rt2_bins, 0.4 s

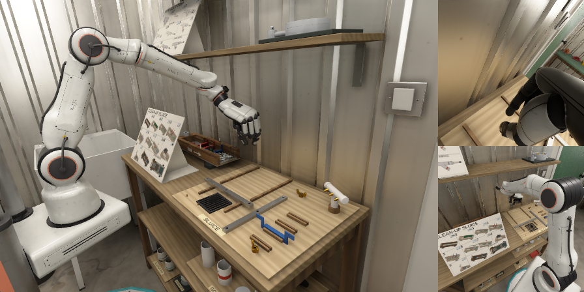R 623 -342 163, 13 -7 -99, 7 -99 8, 3, tips 22 48 177, 22 85 178, 9 62 106, -14 57 94, -30 55 85. Base. Camera -213 -814 483, 75 57 -33, 58 -81 -7

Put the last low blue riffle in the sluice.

0 93 73 130 131 131 172 248 128 128 128 128 128 128 128 128 128 128 128 128 128 128 128 128 128 128
